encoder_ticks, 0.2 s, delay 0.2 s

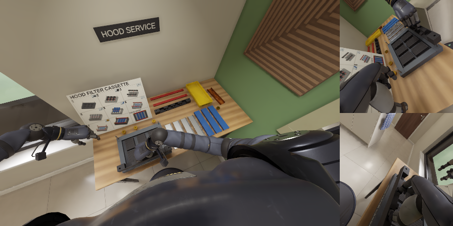R joints 14 18 -62 112 39 -69 -30, 269 68 93, 0 0 -100, -7 100 0, 21, tips 15 22 124, 15 69 125, 7 45 63, -10 43 56, -22 41 51. L joints 69 69 -102 90 126 -48 -89, 438 329 137, 0 0 -100, -7 100 0, 40, tips 15 -9 124, 15 -84 126, 6 -44 74, -10 -40 66, -21 -39 60. Torso joints 931. Base. Head -18 58. Camera 115 -22 748, 50 -16 -85, -31 -95 0
2211,2254,1344,3318,2491,1262,1710,21,15,22,124,15,69,125,7,45,63,-10,43,56,-22,41,51,2828,2828,890,3068,3484,1498,1033,40,15,-9,124,15,-84,126,6,-44,74,-10,-40,66,-21,-39,60,931,0,0,2048,1842,2708

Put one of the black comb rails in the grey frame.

2208,2258,1343,3312,2492,1268,1705,5,16,34,122,16,58,123,7,45,63,-11,43,56,-21,41,52,2829,2828,891,3067,3484,1497,1034,39,15,-9,124,15,-84,126,6,-44,73,-10,-40,66,-21,-39,60,931,0,0,2048,1841,2707
